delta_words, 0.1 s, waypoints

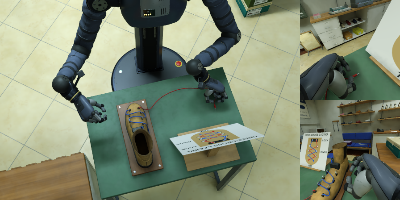R -191 1429 562, 74 68 -2, 23 -27 -93, 6, tips 18 32 107, 18 62 108, 7 43 74, -10 40 66, -21 39 59. L 292 1567 672, 2 89 -45, -100 0 -5, 6, tips 18 -32 107, 18 -63 108, 6 -43 74, -10 -40 66, -21 -39 60. Base. Camera 1589, -1 92 40, 100 1 0

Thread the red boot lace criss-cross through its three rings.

R right 1 tipnear 1 tipleft 1i500501500m499500500r500500500l501500500 L down 3 ccw 1 close 1t500500499i500500500m500500500r500500500l500500500 B500500500
